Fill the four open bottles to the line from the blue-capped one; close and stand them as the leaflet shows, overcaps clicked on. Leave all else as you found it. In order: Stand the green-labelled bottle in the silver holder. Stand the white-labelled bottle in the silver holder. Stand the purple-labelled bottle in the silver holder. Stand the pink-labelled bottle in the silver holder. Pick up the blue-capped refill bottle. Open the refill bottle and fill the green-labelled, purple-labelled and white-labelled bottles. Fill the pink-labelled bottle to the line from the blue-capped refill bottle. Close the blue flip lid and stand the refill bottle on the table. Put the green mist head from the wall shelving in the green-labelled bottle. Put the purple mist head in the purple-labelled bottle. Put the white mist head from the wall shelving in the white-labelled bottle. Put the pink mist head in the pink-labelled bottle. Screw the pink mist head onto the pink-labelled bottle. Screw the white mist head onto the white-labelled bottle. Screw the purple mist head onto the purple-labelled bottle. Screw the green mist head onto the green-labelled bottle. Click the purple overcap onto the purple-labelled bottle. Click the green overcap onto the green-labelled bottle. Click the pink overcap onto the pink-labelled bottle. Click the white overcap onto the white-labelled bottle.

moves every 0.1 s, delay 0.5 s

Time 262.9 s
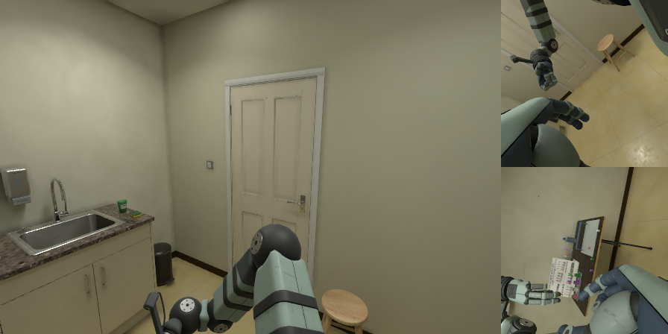C510 R451597304516469406431564467022t512515605i513563606m505536562r492534555e509553342 L443603247500600500475500403066t512500604i520421606m505421605r492466555e439526158 E430510

B491438459
B491440460
B492443462
B492445463
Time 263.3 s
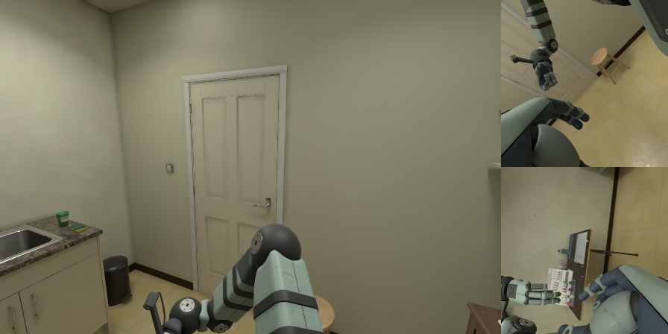C510 R451597304516469406431564467022t512515605i513563606m505536562r492534555e510553342 L443603247500600500475500403066t512500604i520421606m505421605r492466555e440526158 E430510

B493448466
B493452468
B494455470
B494458472
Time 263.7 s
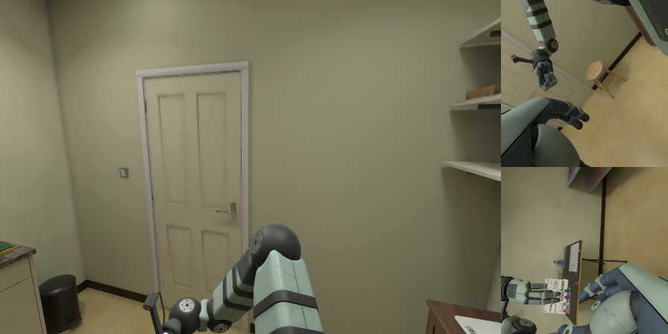C510 R451597304516469406431564467022t512515605i513563606m505536562r492534555e509553342 L443603247500600500475500403066t512500604i520421606m505421605r492466555e439526157 E430510

B495462475
B496467477
B497471480
B497475483
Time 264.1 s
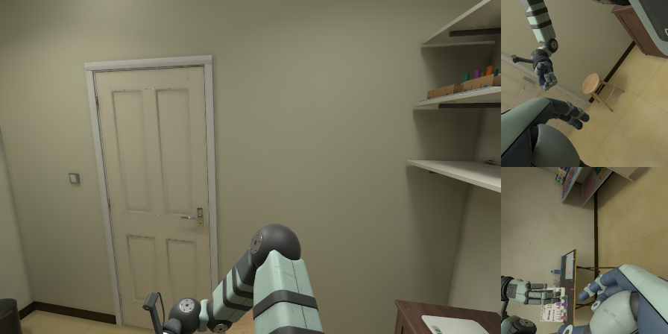C510 R450597303516469406431564467022t512515605i513563606m505536562r492534555e511553344 L443603247500600500475500403066t512500604i520421606m505421605r492466555e439526160 E430510

B497480487
B498485490
B499490493
B500495496
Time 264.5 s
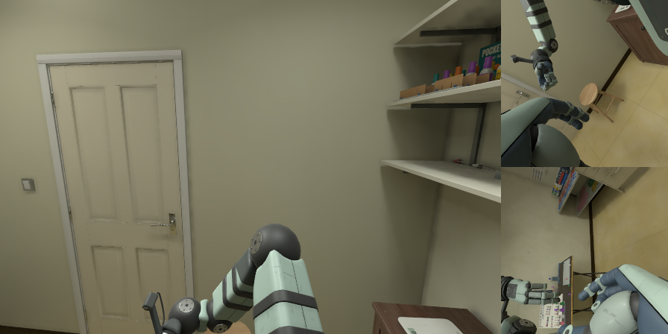C510 R450597304516469406431564467022t512515605i513563606m505536562r492534555e509553342 L442603247500600500475500403066t512500604i520421606m505421605r492466555e439526157 E430510

B501497498
B504495496
B508491492
B513486487
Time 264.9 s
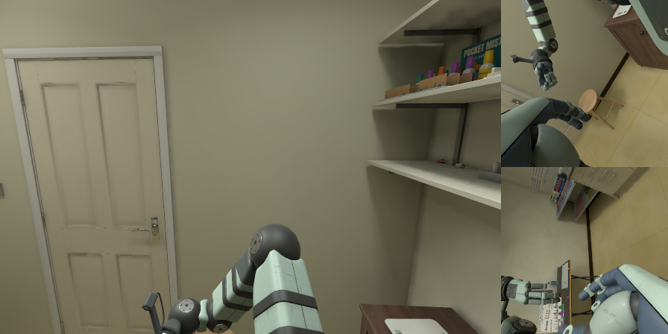C510 R450597303516469406431564467022t512515605i513563606m505536562r492534555e509553342 L442603247500600500475500403066t512500604i520421606m505421605r492466555e439526157 E430510

B517480483
B521475479
B525471475
B528467471
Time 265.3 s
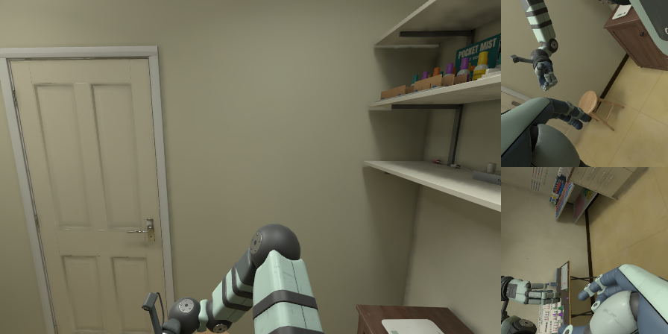C510 R450597304516469406431564467022t512515605i513563606m505536562r492534555e509553344 L442603247500600500475500403066t512500604i520421606m505421605r492466555e439526159 E430510

B531463468
B534459464
B537455461
B539453459
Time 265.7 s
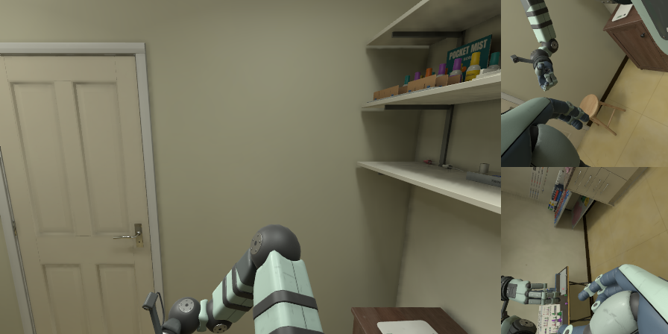C510 R450597304516469406431564467022t512515605i513563606m505536562r492534555e509554344 L442603247500600500475500403066t512500604i520421606m505421605r492466555e439526159 E430510

B541450457
B542448455
B545445453
B546445452
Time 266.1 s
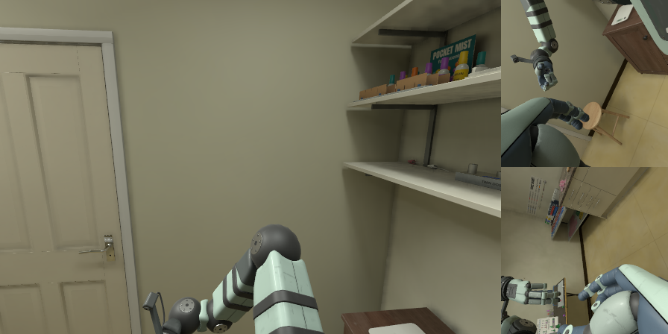C510 R450597304516469406431564467022t512515605i513563606m505536562r492534555e509554344 L443603247500600500475500403066t512500604i520421606m505421605r492466555e439526159 E430510

B546444452
B546444452
B546442451
B545444451
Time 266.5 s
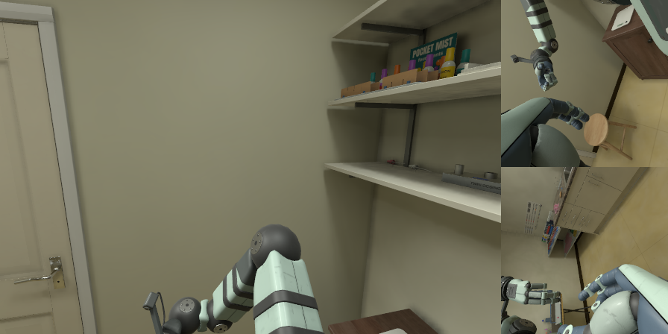C510 R451597304516469406431564467022t512515605i513563606m505536562r492534555e510553343 L443603247500600500475500403066t512500604i520421606m505421605r492466555e439526159 E430510

B546444451
B544446453
B543448455
B541450457
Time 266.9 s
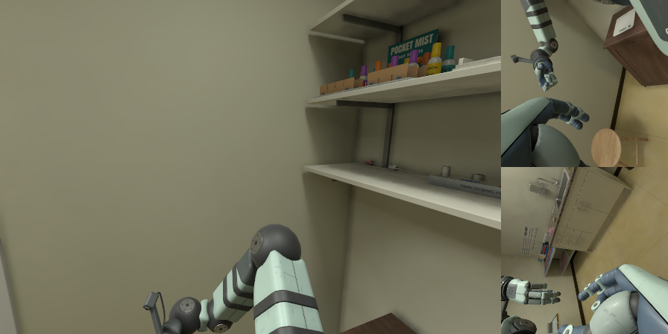C510 R451597304516469406431564467022t512515605i513563606m505536562r492534555e510553343 L443603247500600500475500403066t512500604i520421606m505421605r492466555e440526158 E430510

B539453459
B536456462
B534460465
B531463468
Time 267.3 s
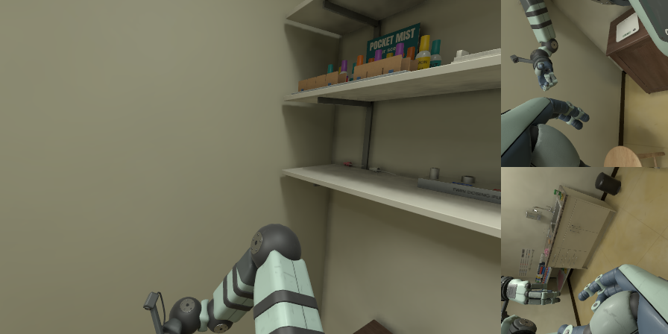C510 R451597304516469406431564467022t512515605i513563606m505536562r492534555e510553342 L443603247500600500475500403066t512500604i520421606m505421605r492466555e440526158 E430510

B528467471
B525471475
B521476479
B516481483
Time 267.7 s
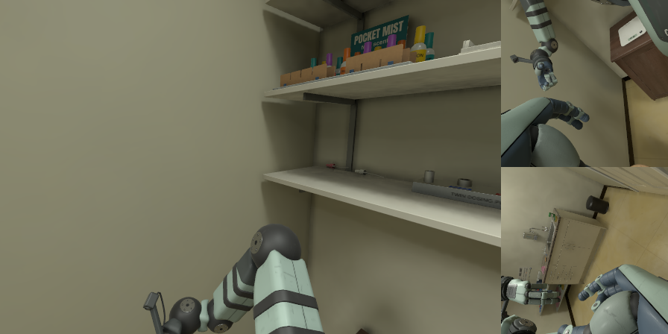C510 R451597304516469406431564467022t512515605i513563606m505536562r492534555e510553342 L443603247500600500475500403066t512500604i520421606m505421605r492466555e440526157 E430510

B513485487
B509490491
B504495495
hold
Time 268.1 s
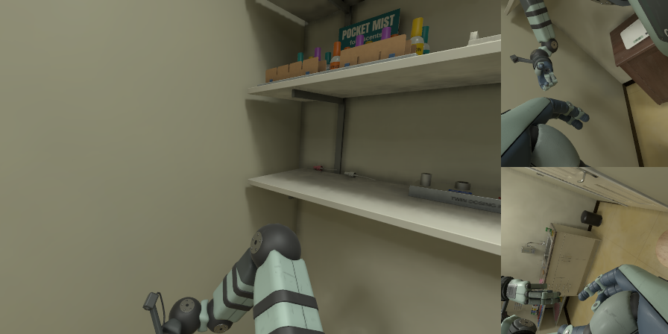C510 R451597304516469406431564467022t512515605i513563606m505536562r492534555e509553342 L443603247500600500475500403066t512500604i520421606m505421605r492466555e439526157 E430510

hold
hold
hold
hold
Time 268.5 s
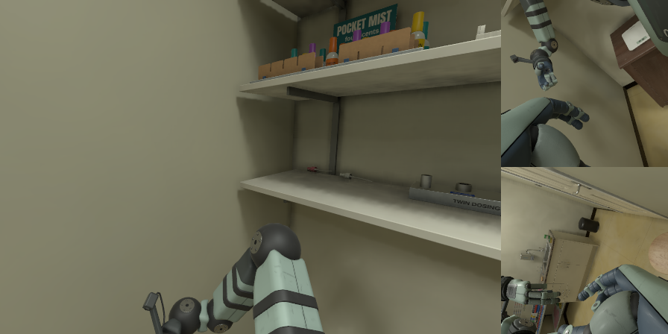C510 R451597303516469406431564467022t512515605i513563606m505536562r492534555e509553342 L443603246500600500475500403066t512500604i520421606m505421605r492466555e439526157 E430510

R498505506504503496500
R496511512508506491500
R495515519513509487500
R495518526516511485500
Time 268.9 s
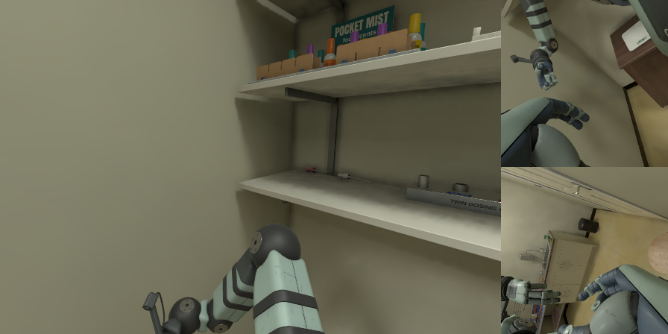C510 R450597304516469406431564467022t512515605i513563606m505536562r492534555e509553343 L443603247500600500475500403066t512500604i520421606m505421605r492466555e439526158 E430510

R497517531518513485500
R500513535518513485500
R503508538518514486500
R505505540519514488500
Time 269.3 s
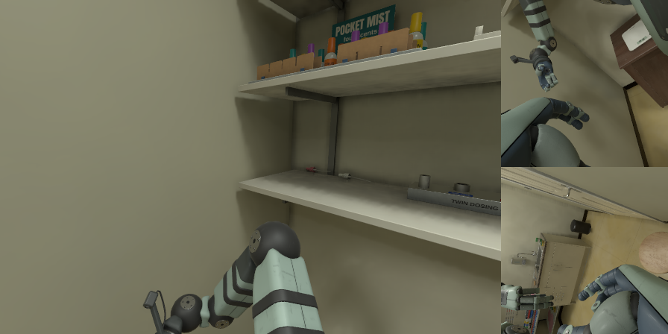C510 R449600307510474404434570474022t512515605i513563606m505536562r492534555e508551341 L443603247500600500475500403066t512500604i520421606m505421605r492466555e439526158 E430510

R507500541519514489500
R509496543519515489500
R512490545520515490500
R514485545520515491500
